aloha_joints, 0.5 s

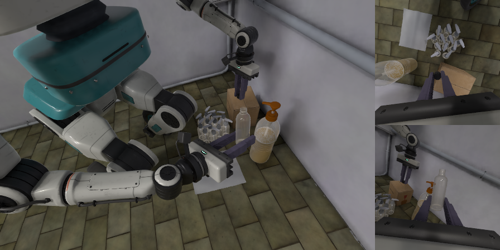R joints 7 17 -41 84 99 -30 75, 430 85 396, 37 90 -25, 91 -29 28, 37. L joints -11 49 -16 96 49 -71 77, 306 396 265, 0 -7 -100, -89 45 -3, 22. Torso joints 12. Camera 500 -226 833, -43 49 -76, 84 52 -15
[-0.186, 0.861, -0.272, 1.668, 0.849, -1.232, 1.345, 0.17, 0.119, 0.290, -0.714, 1.460, 1.721, -0.523, 1.306, 0.29, 0.012]

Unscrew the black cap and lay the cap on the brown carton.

[-0.103, 0.775, -0.374, 1.329, 0.794, -1.035, 1.047, 0.11, 0.118, 0.289, -0.713, 1.459, 1.722, -0.524, 1.304, 0.23, 0.012]
